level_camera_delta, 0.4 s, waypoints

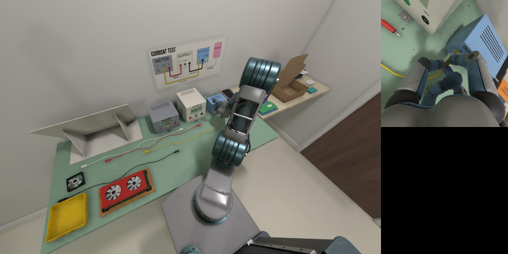R 194 676 665, -23 85 48, 90 0 43, 1, tips 0 -10 157, 27 0 156, 0 10 157, 24 0 99. Base. Head -28 51. Camera 737, 0 78 62, 100 0 0

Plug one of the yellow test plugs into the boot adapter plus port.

R501508506501500500499t500512493i499500500m500484491r500500500 B500500500 E501500
